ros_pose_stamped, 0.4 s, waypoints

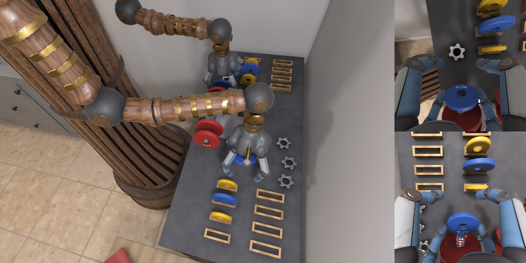R 599 -210 890, 0 -26 -97, -71 68 -19, 121, tips 0 -64 179, 63 0 179, 4 76 180, -62 2 178. L 445 195 889, 2 20 -98, 77 62 14, 108, tips 0 64 179, 64 0 179, 1 -63 179, -65 11 178. Base. Camera 583 -547 1621, -21 50 -84, 96 26 -9
right_pose: {position: {x: 0.5993, y: -0.2098, z: 0.8899}, orientation: {x: 0.379, y: -0.916, z: 0.122, w: 0.049}}
right_gripper: {position: 0.1206}
right_thumb: {thumb_x: 0.0000, thumb_y: -0.0639, thumb_z: 0.1786}
right_index: {index_x: 0.0633, index_y: 0.0001, index_z: 0.1786}
right_middle: {middle_x: 0.0040, middle_y: 0.0763, middle_z: 0.1796}
right_ring: {ring_x: -0.0622, ring_y: 0.0021, ring_z: 0.1782}
left_pose: {position: {x: 0.4447, y: 0.1955, z: 0.8894}, orientation: {x: -0.426, y: -0.899, z: -0.095, w: 0.032}}
left_gripper: {position: 0.1077}
left_thumb: {thumb_x: 0.0000, thumb_y: 0.0639, thumb_z: 0.1789}
left_index: {index_x: 0.0636, index_y: 0.0000, index_z: 0.1790}
left_middle: {middle_x: 0.0009, middle_y: -0.0634, middle_z: 0.1788}
left_ring: {ring_x: -0.0647, ring_y: 0.0108, ring_z: 0.1783}
base: {forward: 0.0000, left: 0.0000, turn_left: 0.000}

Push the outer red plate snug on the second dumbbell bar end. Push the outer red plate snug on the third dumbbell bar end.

right_pose: {position: {x: 0.5997, y: -0.2092, z: 0.8915}, orientation: {x: 0.379, y: -0.916, z: 0.118, w: 0.048}}
right_gripper: {position: 0.1177}
right_thumb: {thumb_x: 0.0000, thumb_y: -0.0635, thumb_z: 0.1780}
right_index: {index_x: 0.0637, index_y: 0.0001, index_z: 0.1787}
right_middle: {middle_x: -0.0270, middle_y: 0.0461, middle_z: 0.1720}
right_ring: {ring_x: -0.0265, ring_y: 0.0100, ring_z: 0.1674}
left_pose: {position: {x: 0.4465, y: 0.1714, z: 0.8911}, orientation: {x: -0.437, y: -0.895, z: -0.085, w: 0.025}}
left_gripper: {position: 0.0870}
left_thumb: {thumb_x: 0.0000, thumb_y: 0.0641, thumb_z: 0.1789}
left_index: {index_x: 0.0635, index_y: 0.0000, index_z: 0.1794}
left_middle: {middle_x: -0.0241, middle_y: -0.0244, middle_z: 0.1638}
left_ring: {ring_x: -0.0302, ring_y: -0.0262, ring_z: 0.1653}
